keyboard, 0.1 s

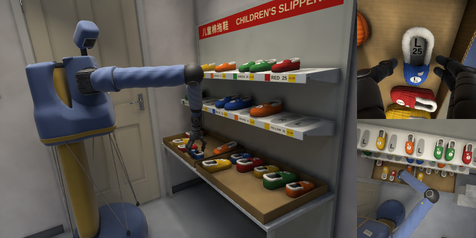R 73 676 1549, -5 99 10, -90 0 -43, 87, tips 0 -55 177, 15 54 178, -15 54 178. Base. Camera 729, -2 26 97, 100 9 0

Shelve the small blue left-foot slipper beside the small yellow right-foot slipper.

> a2 w4 k4 l2
